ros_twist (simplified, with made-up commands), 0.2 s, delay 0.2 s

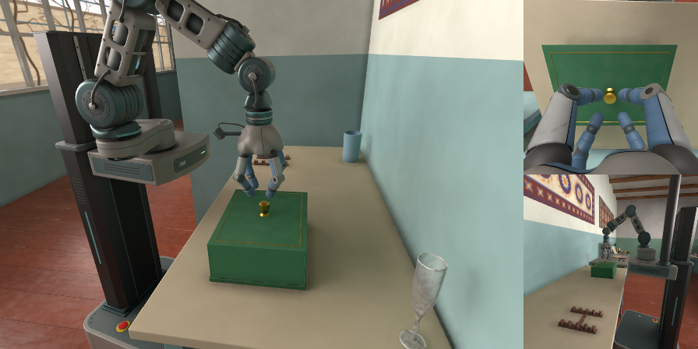R 464 -93 178, 1 1 -100, 53 85 1, 42, tips 0 -30 157, 31 0 157, 0 31 157, -31 0 157. Base. Camera 708 -690 481, -35 85 -39, 93 37 -2

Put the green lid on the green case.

twist: {linear: {x: -0.124, y: 0.029, z: 0.030}, angular: {x: 0.00, y: 0.00, z: 0.00}}
gripper: {position: 0.042}
thumb: {thumb_x: 0.000, thumb_y: 0.000, thumb_z: 0.000}
index: {index_x: 0.000, index_y: 0.000, index_z: 0.000}
middle: {middle_x: 0.000, middle_y: 0.000, middle_z: 0.000}
ring: {ring_x: 0.000, ring_y: 0.000, ring_z: 0.000}
cmd_vel: {linear: {x: 0.000, y: 0.000}, angular: {z: 0.00}}
